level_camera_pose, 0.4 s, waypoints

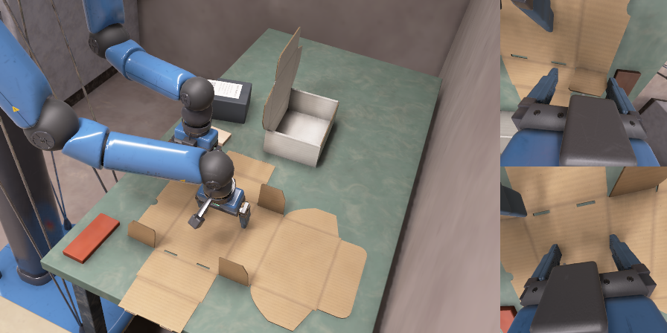R 21 869 775, 13 94 31, 93 0 -38, 94. L -61 833 895, 0 100 1, -92 0 39, 93. Base. Camera 888, 6 67 74, 100 -9 0
R505717444513594531593500462094 L485708474500600501408500539093 B500500500

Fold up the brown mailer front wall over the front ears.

R505721444513594531592500462094 L493702471500600500408500539092
